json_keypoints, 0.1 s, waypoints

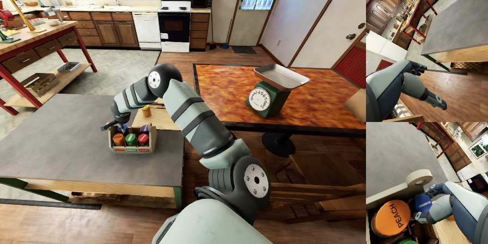R 645 -188 94, 2 11 -99, 96 -30 -1, 42, tips 13 10 105, 20 65 105, 5 66 105, -8 35 47. L 471 351 283, 0 0 -100, -100 0 0, 81, tips 13 10 103, 18 -89 104, 3 -89 105, -11 -90 102. Base. Head -50 48. Camera 105 -59 641, 43 -51 -74, -77 -64 0
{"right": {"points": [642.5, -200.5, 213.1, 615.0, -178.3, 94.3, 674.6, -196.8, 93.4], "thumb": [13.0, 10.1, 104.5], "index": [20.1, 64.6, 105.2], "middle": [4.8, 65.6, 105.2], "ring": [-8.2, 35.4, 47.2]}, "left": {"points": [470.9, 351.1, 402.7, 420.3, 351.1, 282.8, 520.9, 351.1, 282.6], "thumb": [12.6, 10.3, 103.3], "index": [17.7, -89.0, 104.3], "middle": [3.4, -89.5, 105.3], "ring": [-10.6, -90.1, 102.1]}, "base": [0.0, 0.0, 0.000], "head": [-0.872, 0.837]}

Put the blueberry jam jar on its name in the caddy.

{"right": {"points": [641.6, -200.8, 213.4, 621.4, -180.7, 94.4, 667.6, -195.0, 94.0], "thumb": [14.7, 37.1, 98.4], "index": [18.3, 51.2, 102.2], "middle": [4.8, 51.2, 101.1], "ring": [-8.1, 34.5, 48.0]}, "left": {"points": [470.8, 351.0, 402.7, 420.3, 351.1, 282.7, 520.9, 351.1, 282.6]}, "base": [0.5, 0.3, 0.001], "head": [-0.860, 0.837]}
